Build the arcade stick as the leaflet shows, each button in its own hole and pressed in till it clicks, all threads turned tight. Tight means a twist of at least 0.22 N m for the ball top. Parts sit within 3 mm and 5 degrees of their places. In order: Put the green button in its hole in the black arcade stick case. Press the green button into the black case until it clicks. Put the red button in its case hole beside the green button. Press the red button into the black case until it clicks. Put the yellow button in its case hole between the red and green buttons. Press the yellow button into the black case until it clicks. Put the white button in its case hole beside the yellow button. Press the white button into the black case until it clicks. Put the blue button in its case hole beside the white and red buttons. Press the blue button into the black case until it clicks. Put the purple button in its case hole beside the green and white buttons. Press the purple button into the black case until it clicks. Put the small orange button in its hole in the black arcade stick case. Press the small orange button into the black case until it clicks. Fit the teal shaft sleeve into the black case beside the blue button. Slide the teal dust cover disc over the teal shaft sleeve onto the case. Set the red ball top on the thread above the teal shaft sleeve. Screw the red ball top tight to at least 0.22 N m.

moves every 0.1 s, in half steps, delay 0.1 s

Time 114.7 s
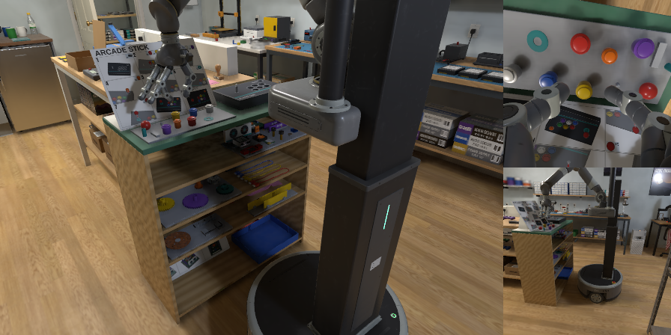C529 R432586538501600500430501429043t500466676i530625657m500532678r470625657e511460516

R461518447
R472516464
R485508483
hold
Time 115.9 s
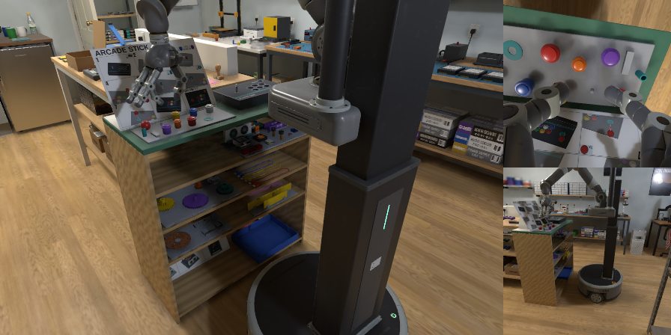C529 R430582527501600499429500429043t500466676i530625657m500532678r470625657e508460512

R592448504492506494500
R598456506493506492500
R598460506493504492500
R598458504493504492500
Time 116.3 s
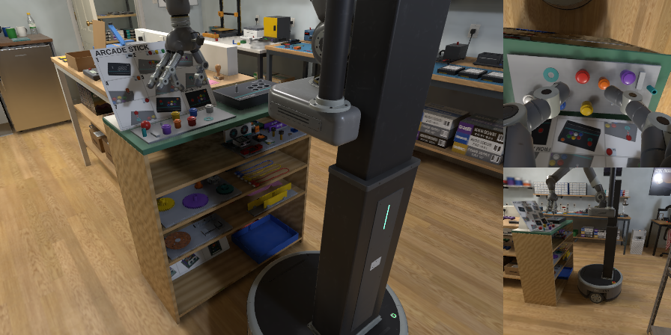C529 R450571528504600495426500432043t500466676i530625657m500532678r470625657e524449507

R600458504493506492500
R600460510493506492500
R597462518493506492500
R597464526491508491500
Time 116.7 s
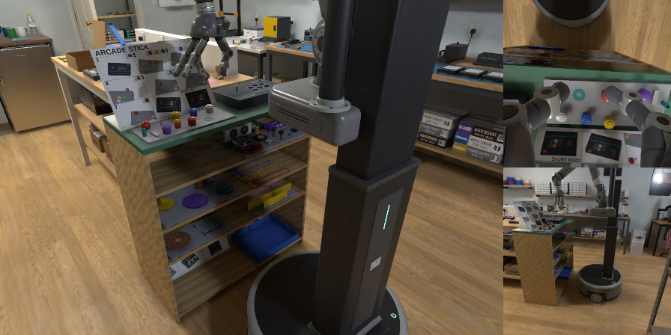C529 R472562529508599490424500435043t500466676i530625657m500532678r470625657e538442497

R598466528491508491500
R598466530491506491500
R598466530493506492500
R586470528493506492500
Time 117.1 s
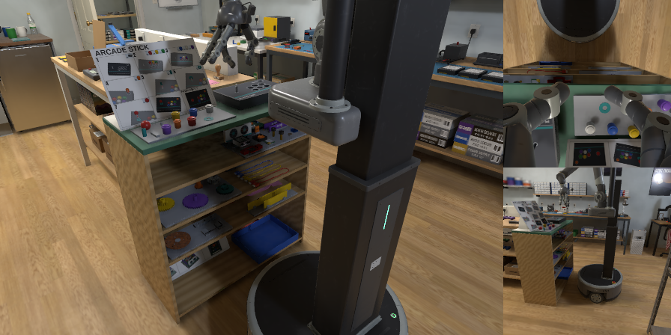C529 R493555535512598483421499439043t500466676i530625657m500532678r470625657e547439489

R567478520492506494500
R541486513
R518494505
R504498502500500496500
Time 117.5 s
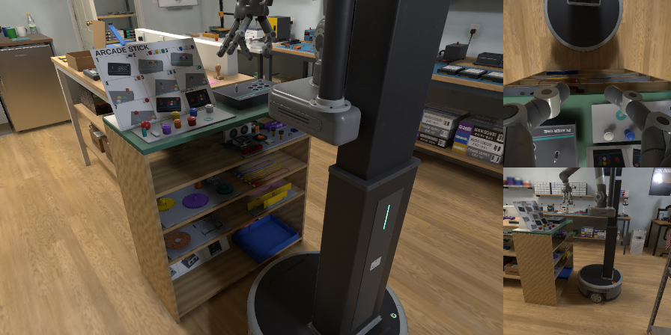C529 R506550539514597479419499442043t500466676i530625657m500532678r470625657e551438485

R500500502
hold
hold
R515500517t500496500m500503500
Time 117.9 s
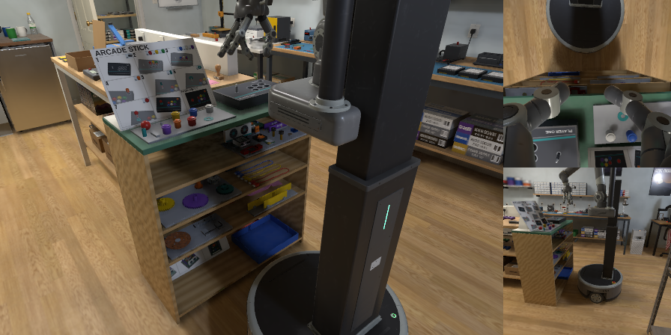C529 R506550539515597479419500442043t500466676i530625657m500532678r470625657e551438485

R532500538500502500500t500488500m500512500
R552500559502504502500t500480500m500520500
R565500574t500474500m500525500
R571500581504502502500t500472499m500527499
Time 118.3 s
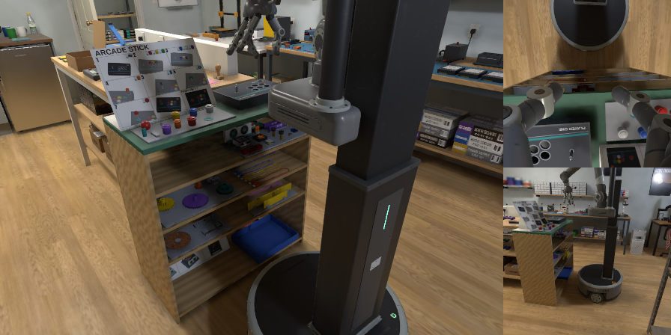C529 R517550551514597480418500443077t500450677i530625657m500550679r470625657e552438489

R571502583504504502500t500473499m500528499
R569500581504504500500t500476499m500523499
R569500579504504500500m500514500
R571500579504504500500
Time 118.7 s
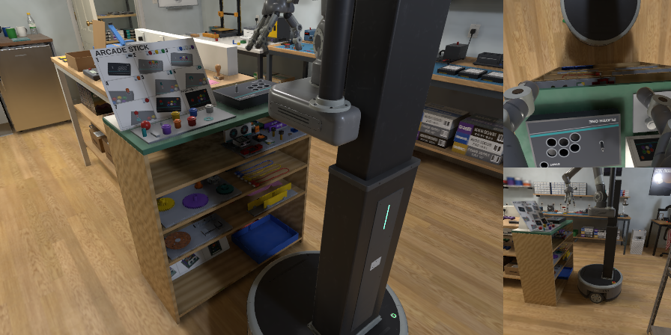C529 R530550566512597481416499445130t500424676i530625657m500577678r470625657e552440495

R571500581504502500500t500495500
R571500581504502500500
R569500581504504500500t500499500
R569500581506504502500
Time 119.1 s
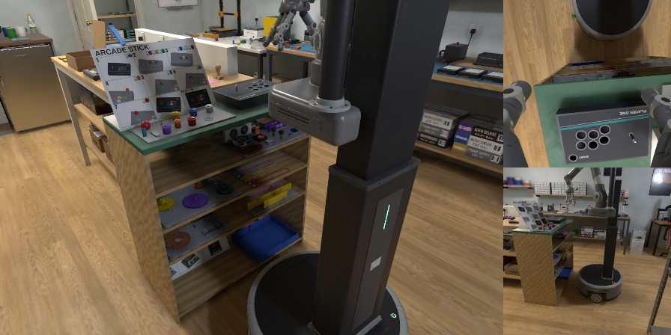C529 R546550584510598482415500447140t500417676i530625657m500581678r470625657e554442506

R571500581
R571500581504502500500
R569500581504504500500
R569500581506504500500
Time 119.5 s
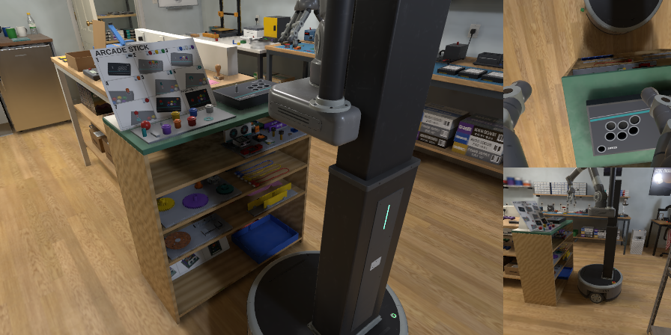C529 R562550602509598484414499449139t500418676i530625657m500581678r470625657e557448519

R569500581506504502500
R571500581
R571502581504502500500
R569502581506504500500
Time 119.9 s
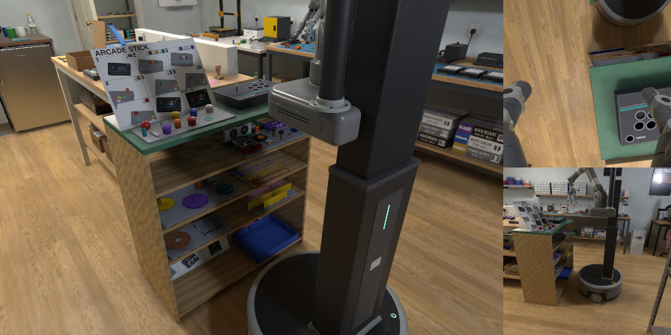C529 R580550622507599486412499452139t500418676i530625657m500581678r470625657e564460536

R565500576
R554500564504502500500
R539502547504502500500
R519500523
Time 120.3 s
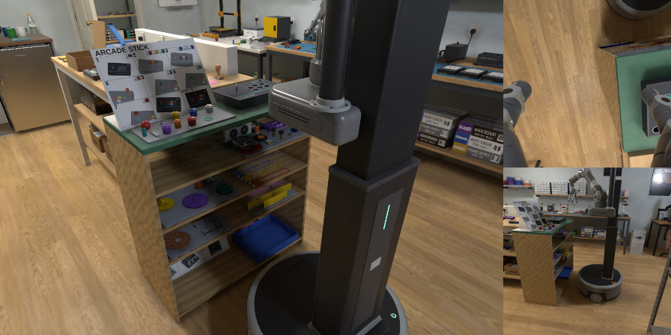C529 R591551635506599488412499453139t500418676i530625657m500581678r470625657e569470546

hold
hold
hold
hold
